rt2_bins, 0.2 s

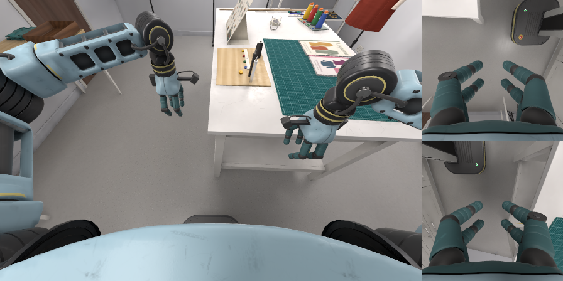R 330 -250 195, -3 0 -100, 100 1 -3, 31, tips 19 -24 131, 19 24 131, -19 23 131, -19 -24 131. L 489 126 199, -3 -1 -100, -100 1 3, 32, tips 19 24 131, 19 -24 131, -19 -24 131, -19 24 131. Base. Head 0 57. Camera 124 1 556, 54 0 -84, 0 -100 0

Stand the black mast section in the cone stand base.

0 128 128 128 128 128 128 182 128 128 128 128 128 128 128 128 128 128 128 128 128 128 128 128 128 128 182 128 128 128 128 128 128 128 128 128 128 128 128 132 147 125 128 128
